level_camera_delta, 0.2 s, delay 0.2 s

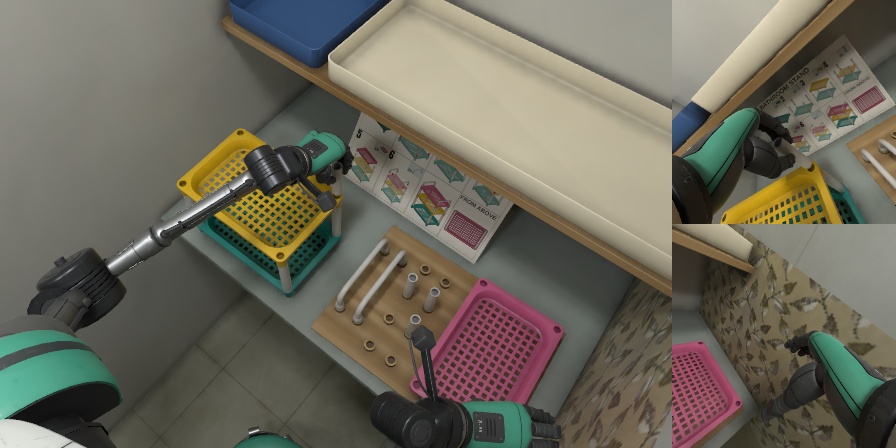R 241 771 117, 34 94 9, 94 -33 -11, 96, tips 15 -12 123, 21 106 124, 4 106 125, -13 107 122, -28 104 102. L -1 803 579, 17 96 22, -62 28 -74, 14, tips 15 -32 124, 24 -60 125, 6 -60 125, -10 -43 56, -22 -42 51. Camera 1094, 0 87 50, 100 0 0

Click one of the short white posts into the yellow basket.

R501499500500500500500t500500500i500500500r500500500 L504514500500500501486t501482495i499507498m499507497r500500500l500500500
